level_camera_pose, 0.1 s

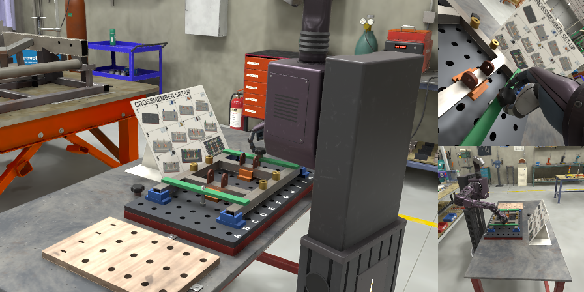R 155 491 1506, 0 100 1, -91 0 41, 27, tips 6 19 103, 22 59 105, 4 59 105, -8 33 49, -18 34 43. Base. Camera 588, 1 31 95, 100 -3 0
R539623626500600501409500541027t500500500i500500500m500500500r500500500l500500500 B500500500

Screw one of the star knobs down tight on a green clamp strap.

R539623626500600501409500541012t506510498i498495499m500495499r500501500l500500501
